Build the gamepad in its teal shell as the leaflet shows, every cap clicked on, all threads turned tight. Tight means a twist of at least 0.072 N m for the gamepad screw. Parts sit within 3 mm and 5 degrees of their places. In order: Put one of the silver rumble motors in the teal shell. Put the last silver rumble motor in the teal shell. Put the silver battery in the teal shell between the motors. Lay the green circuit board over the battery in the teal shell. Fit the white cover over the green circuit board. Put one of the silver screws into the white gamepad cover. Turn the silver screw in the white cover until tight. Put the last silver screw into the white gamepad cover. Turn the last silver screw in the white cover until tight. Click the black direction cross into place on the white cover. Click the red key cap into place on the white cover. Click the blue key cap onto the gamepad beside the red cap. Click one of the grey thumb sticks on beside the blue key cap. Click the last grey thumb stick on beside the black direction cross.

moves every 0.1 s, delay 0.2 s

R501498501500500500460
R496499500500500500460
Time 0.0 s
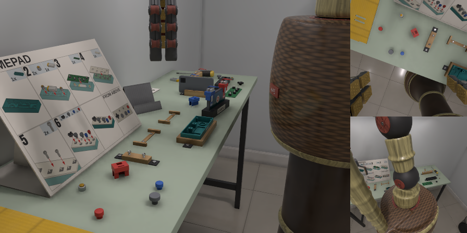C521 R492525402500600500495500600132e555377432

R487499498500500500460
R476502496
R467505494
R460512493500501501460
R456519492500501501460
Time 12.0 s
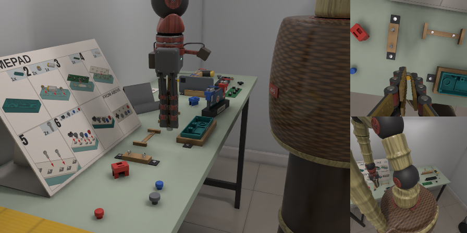C521 R498570439499600500519501598007e532401446

R529500558500506500500
R529501557501507500500
R528503553501506500500
R523506546501505500500
R518511535501504499500
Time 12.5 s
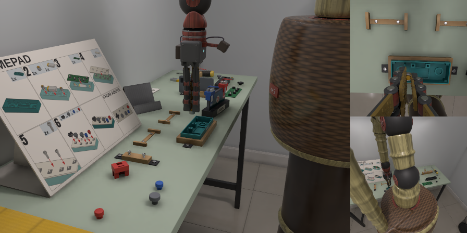C521 R513571468499600499531501595007e536399468

R513514524501503499500
R507513512501502500500
R502509504
R500505500
R501502500500500500500
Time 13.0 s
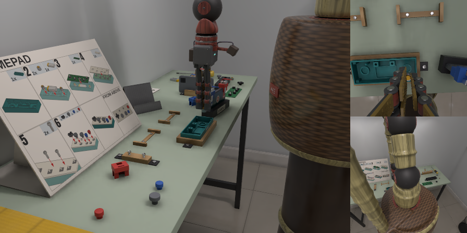C521 R521577482500600500537500593007e535405478

R501501500
hold
hold
hold
R501498499
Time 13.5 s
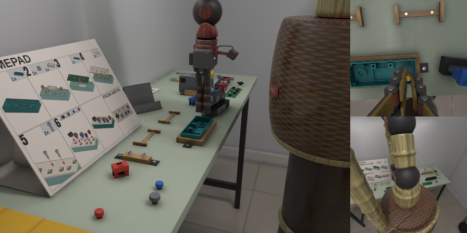C521 R520578482500600500537500593007e535406478

hold
R501498499
R501499498
hold
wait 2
R500505499
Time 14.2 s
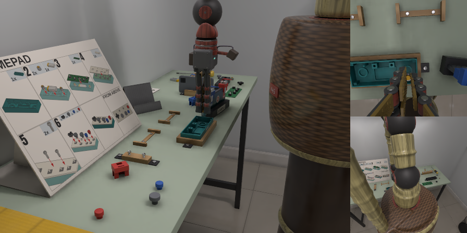C521 R520578481500600500537500593007e535406477

R499512498
R499513498
R499508500
R501505500
R502504500
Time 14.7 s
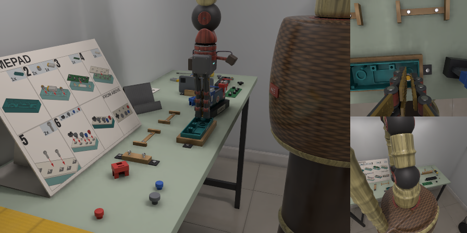C521 R520583481500600500537500593007e532411478

R501503500
R501502500
R501503500
R501504499
R501505499
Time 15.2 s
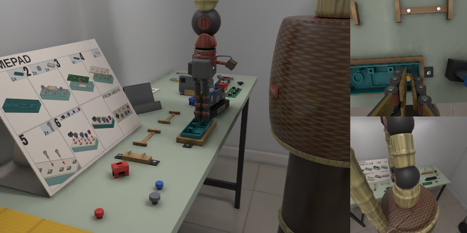C521 R520585481500600500537500593007e531413478

R501506499
hold
hold
R501502500
R501500500
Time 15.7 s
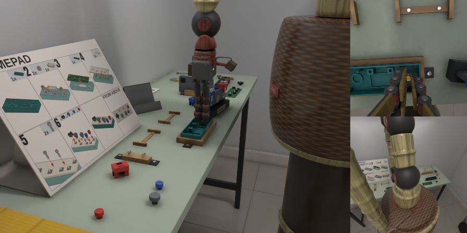C521 R520586481500600500537500593007e532414478

R501499500
hold
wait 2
R502499499500500500510
R502499499500500500504e492502501
R501498500e495500500
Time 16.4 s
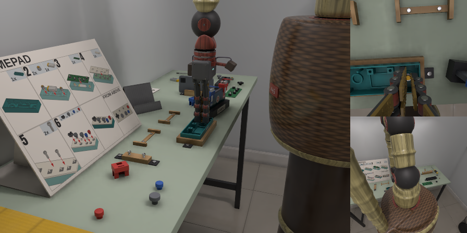C521 R520586481500600500537500593007e532413477

R501490500e505494499
R501480500
R501469500
R500461500
R500456500
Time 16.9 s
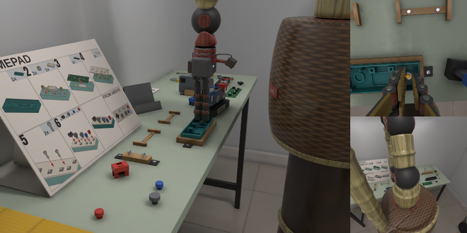C521 R520581481500600500537500593011e536407476

R500453500
R501458500
R501467500
R501481500
hold
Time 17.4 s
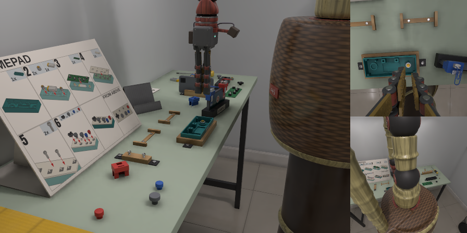C521 R520559481499600500537500593011e549389473

hold
R500499500
hold
hold
hold
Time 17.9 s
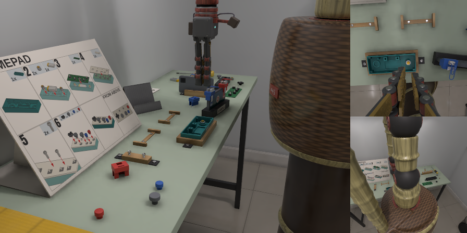C521 R520556481500600500537500593011e550388472

R501499501
hold
hold
hold
B499498500
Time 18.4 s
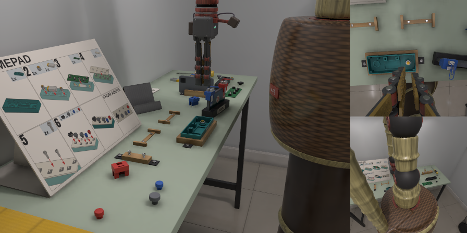C521 R520556481500600500537500593011e550388473

B495490500
B489480500
B484471500
B480464500
B478459500
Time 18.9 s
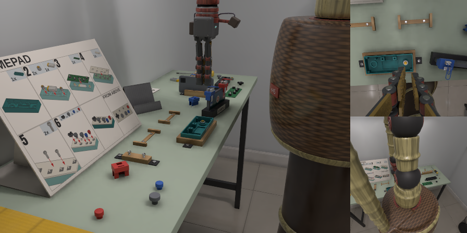C521 R522556486500600501537499593011e554388480

B477457500
B478459499
B481464499
B485472500
B490481500
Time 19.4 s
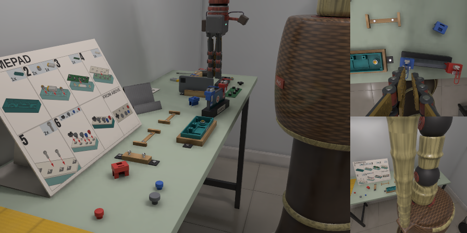C521 R533556509500600500537500593011e564388502

B495491500
hold
hold
hold
hold
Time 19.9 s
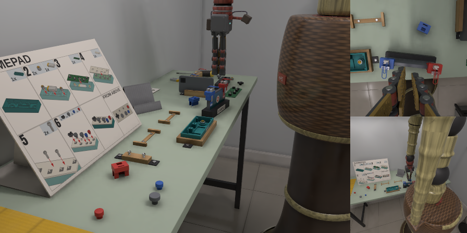C521 R536556515500600500537500593011e566388507

hold
hold
hold
hold
R503499509
